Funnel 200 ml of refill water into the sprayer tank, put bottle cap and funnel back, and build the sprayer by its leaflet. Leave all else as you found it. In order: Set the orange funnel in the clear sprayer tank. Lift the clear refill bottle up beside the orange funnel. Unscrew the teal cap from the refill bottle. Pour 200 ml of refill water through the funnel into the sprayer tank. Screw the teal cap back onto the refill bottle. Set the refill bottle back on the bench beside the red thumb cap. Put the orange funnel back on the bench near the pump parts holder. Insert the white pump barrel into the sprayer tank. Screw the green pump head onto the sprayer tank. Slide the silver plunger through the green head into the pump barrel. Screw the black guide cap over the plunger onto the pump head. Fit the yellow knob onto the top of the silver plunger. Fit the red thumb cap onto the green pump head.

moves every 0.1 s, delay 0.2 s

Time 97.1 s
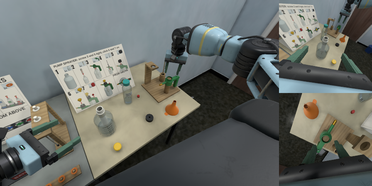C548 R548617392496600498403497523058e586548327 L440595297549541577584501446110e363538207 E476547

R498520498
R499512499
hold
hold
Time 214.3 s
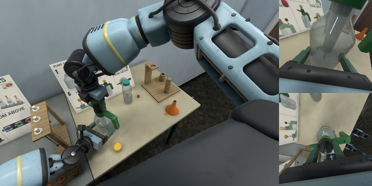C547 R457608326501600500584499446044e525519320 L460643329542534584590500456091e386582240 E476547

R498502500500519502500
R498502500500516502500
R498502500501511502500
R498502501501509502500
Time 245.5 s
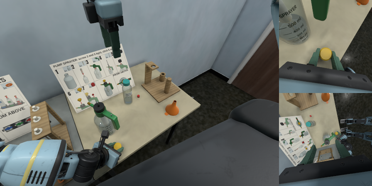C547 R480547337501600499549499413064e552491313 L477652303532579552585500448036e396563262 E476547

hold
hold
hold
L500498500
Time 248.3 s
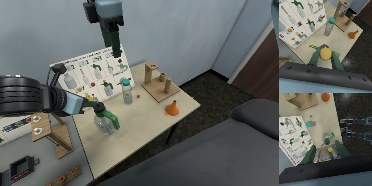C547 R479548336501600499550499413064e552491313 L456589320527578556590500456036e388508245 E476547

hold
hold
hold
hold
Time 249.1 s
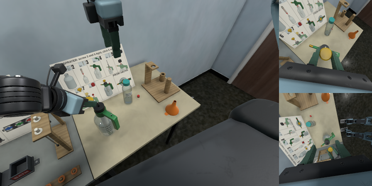C547 R479548336501600499550499413064e552491313 L456589320527578556590500456036e388508245 E476547

hold
hold
hold
hold
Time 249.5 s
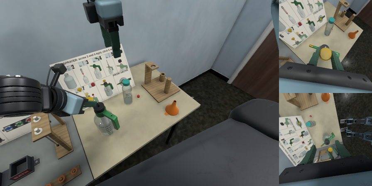C547 R479548336501600499550499413064e552491313 L456589320527578556590500456036e388508245 E476547

hold
hold
hold
hold
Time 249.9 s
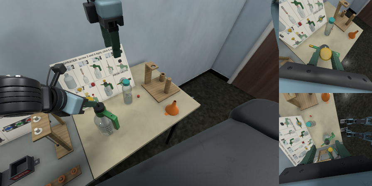C547 R479548336501600499550499413064e552491313 L456589320527578556590500456036e388508245 E476547

hold
hold
hold
hold
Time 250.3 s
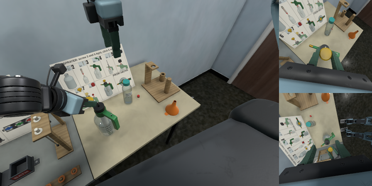C547 R479548336501600499550499413064e552491313 L456589320527578556590500456036e388508245 E476547

hold
hold
hold
hold
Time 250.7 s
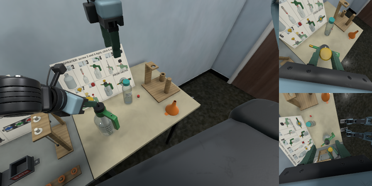C547 R479548336501600499550499413064e552491313 L456589320527578556590500456036e388508245 E476547

hold
hold
hold
hold
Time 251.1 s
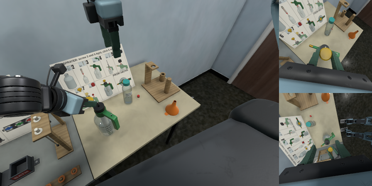C547 R479548336501600499550499413064e552491313 L456589320527578556590500456036e388508245 E476547

hold
hold
hold
hold
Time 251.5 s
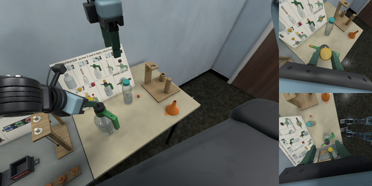C547 R479548336501600499550499413064e552491313 L456589320527578556590500456036e388508245 E476547

hold
hold
hold
hold
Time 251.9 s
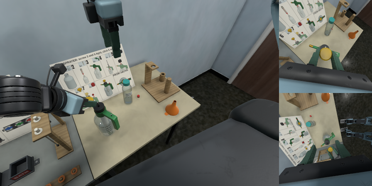C547 R479548336501600499550499413064e552491313 L456589320527578556590500456036e388508245 E476547

hold
hold
hold
hold
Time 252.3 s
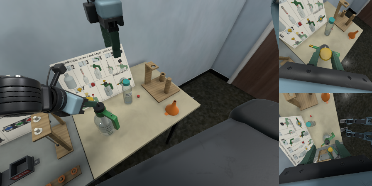C547 R479548336501600499550499413064e552491313 L456589320527578556590500456036e388508245 E476547

hold
hold
hold
hold
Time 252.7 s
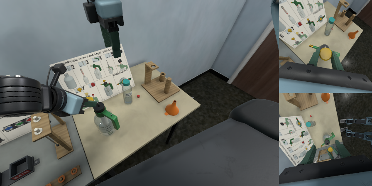C547 R479548336501600499550499413064e552491313 L456589320527578556590500456036e388508245 E476547

hold
hold
hold
hold
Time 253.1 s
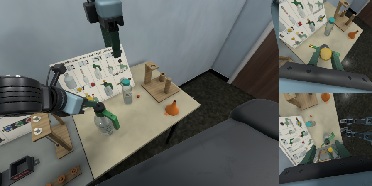C547 R479548336501600499550499413064e552491313 L456589320527578556590500456036e388508245 E476547

hold
hold
hold
hold
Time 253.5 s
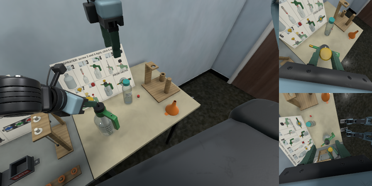C547 R479548336501600499550499413064e552491313 L456589320527578556590500456036e388508245 E476547

hold
hold
hold
hold
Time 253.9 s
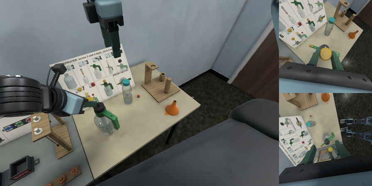C547 R479548336501600499550499413064e552491313 L456589320527578556590500456036e388508245 E476547

hold
hold
hold
hold
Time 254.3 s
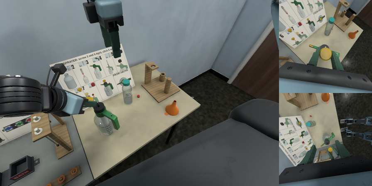C547 R479548336501600499550499413064e552491313 L456589320527578556590500456036e388508245 E476547

hold
hold
hold
hold
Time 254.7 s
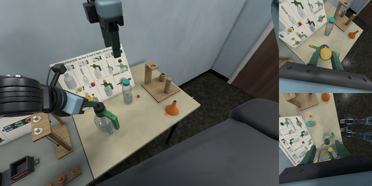C547 R479548336501600499550499413064e552491313 L456589320527578556590500456036e388508245 E476547

hold
hold
hold
hold
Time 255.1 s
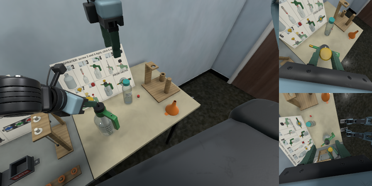C547 R479548336501600499550499413064e552491313 L456589320527578556590500456036e388508245 E476547

hold
hold
hold
hold
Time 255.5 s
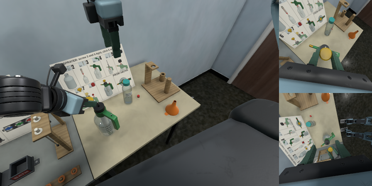C547 R479548336501600499550499413064e552491313 L456589320527578556590500456036e388508245 E476547

hold
hold
hold
hold
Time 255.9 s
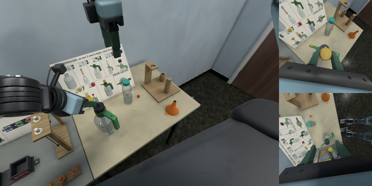C547 R479548336501600499550499413064e552491313 L456589320527578556590500456036e388508245 E476547

hold
hold
hold
hold
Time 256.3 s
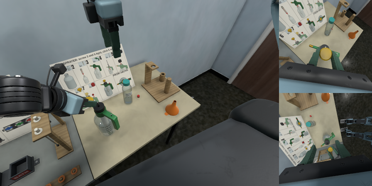C547 R479548336501600499550499413064e552491313 L456589320527578556590500456036e388508245 E476547

hold
hold
hold
hold
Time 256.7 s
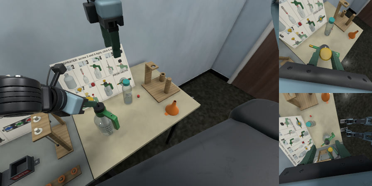C547 R479548336501600499550499413064e552491313 L456589320527578556590500456036e388508245 E476547

hold
hold
hold
hold
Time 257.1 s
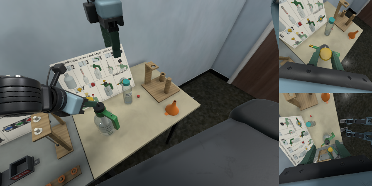C547 R479548336501600499550499413064e552491313 L456589320527578556590500456036e388508245 E476547

hold
hold
hold
hold
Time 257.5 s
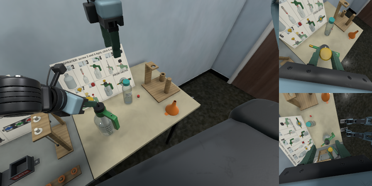C547 R479548336501600499550499413064e552491313 L456589320527578556590500456036e388508245 E476547

hold
hold
hold
hold
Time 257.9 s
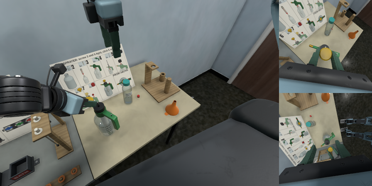C547 R479548336501600499550499413064e552491313 L456589320527578556590500456036e388508245 E476547

hold
hold
hold
hold
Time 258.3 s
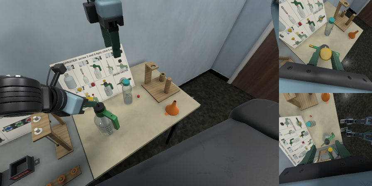C547 R479548336501600499550499413064e552491313 L456589320527578556590500456036e388508245 E476547

hold
hold
hold
hold
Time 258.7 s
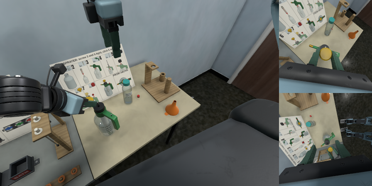C547 R479548336501600499550499413064e552491313 L456589320527578556590500456036e388508245 E476547

hold
hold
hold
hold
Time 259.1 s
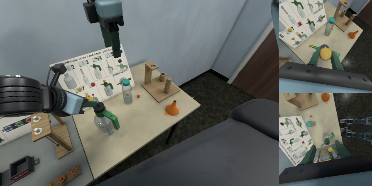C547 R479548336501600499550499413064e552491313 L456589320527578556590500456036e388508245 E476547

hold
hold
hold
hold
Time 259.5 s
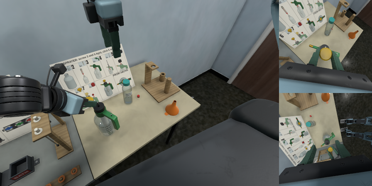C547 R479548336501600499550499413064e552491313 L456589320527578556590500456036e388508245 E476547

hold
hold
hold
hold
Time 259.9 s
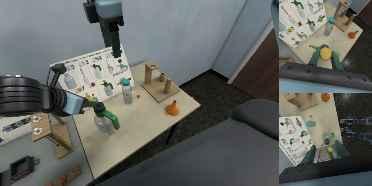C547 R479548336501600499550499413064e552491313 L456589320527578556590500456036e388508245 E476547

hold
hold
hold
hold
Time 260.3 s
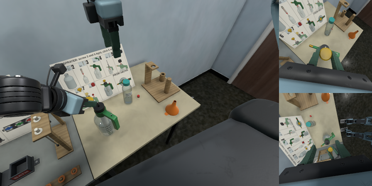C547 R479548336501600499550499413064e552491313 L456589320527578556590500456036e388508245 E476547

hold
hold
hold
hold
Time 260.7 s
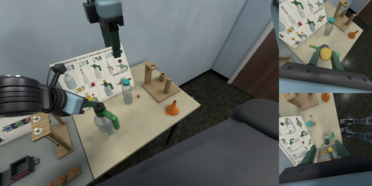C547 R479548336501600499550499413064e552491313 L456589320527578556590500456036e388508245 E476547

hold
hold
hold
hold
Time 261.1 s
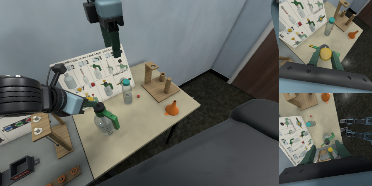C547 R479548336501600499550499413064e552491313 L456589320527578556590500456036e388508245 E476547

hold
hold
hold
hold
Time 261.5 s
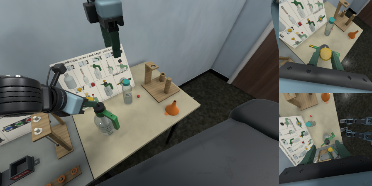C547 R479548336501600499550499413064e552491313 L456589320527578556590500456036e388508245 E476547

hold
hold
hold
hold
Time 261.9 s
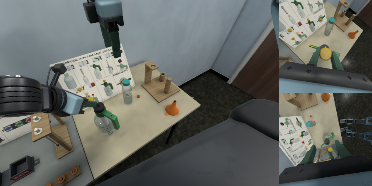C547 R479548336501600499550499413064e552491313 L456589320527578556590500456036e388508245 E476547

hold
hold
hold
hold
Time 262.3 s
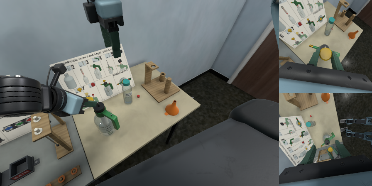C547 R479548336501600499550499413064e552491313 L456589320527578556590500456036e388508245 E476547

hold
hold
hold
hold
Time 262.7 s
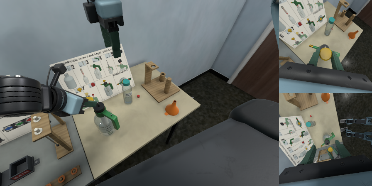C547 R479548336501600499550499413064e552491313 L456589320527578556590500456036e388508245 E476547

hold
hold
hold
hold
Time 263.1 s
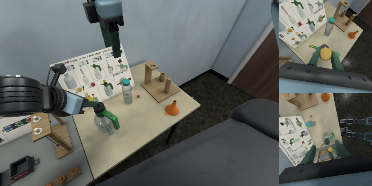C547 R479548336501600499550499413064e552491313 L456589320527578556590500456036e388508245 E476547

hold
hold
hold
hold
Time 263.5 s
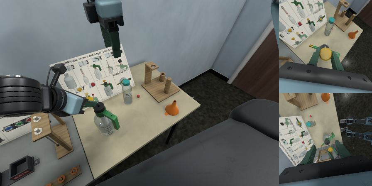C547 R479548336501600499550499413064e552491313 L456589320527578556590500456036e388508245 E476547

hold
hold
hold
hold
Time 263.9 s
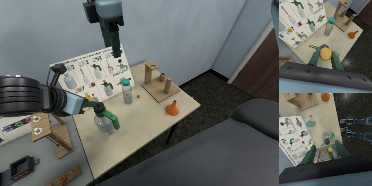C547 R479548336501600499550499413064e552491313 L456589320527578556590500456036e388508245 E476547

hold
hold
hold
hold
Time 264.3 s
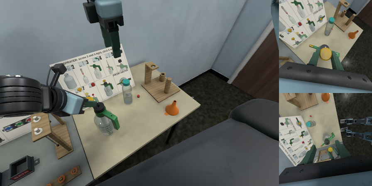C547 R479548336501600499550499413064e552491313 L456589320527578556590500456036e388508245 E476547

hold
hold
hold
hold
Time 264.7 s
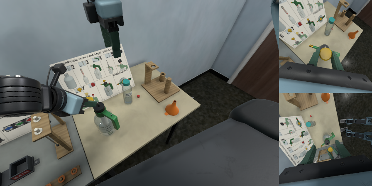C547 R479548336501600499550499413064e552491313 L456589320527578556590500456036e388508245 E476547

hold
hold
hold
hold
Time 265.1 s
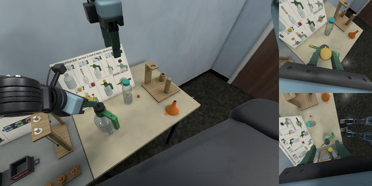C547 R479548336501600499550499413064e552491313 L456589320527578556590500456036e388508245 E476547

hold
hold
hold
hold
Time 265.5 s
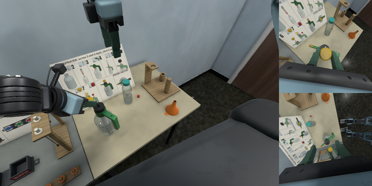C547 R479548336501600499550499413064e552491313 L456589320527578556590500456036e388508245 E476547

hold
hold
hold
hold
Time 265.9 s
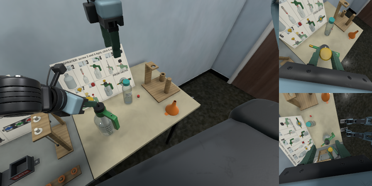C547 R479548336501600499550499413064e552491313 L456589320527578556590500456036e388508245 E476547

hold
hold
hold
hold
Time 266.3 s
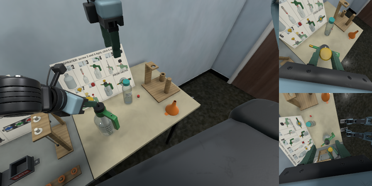C547 R479548336501600499550499413064e552491313 L456589320527578556590500456036e388508245 E476547

hold
hold
hold
hold
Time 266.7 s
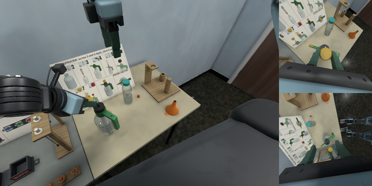C547 R479548336501600499550499413064e552491313 L456589320527578556590500456036e388508245 E476547

hold
hold
hold
hold
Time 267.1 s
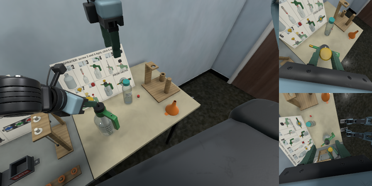C547 R479548336501600499550499413064e552491313 L456589320527578556590500456036e388508245 E476547

hold
hold
hold
hold
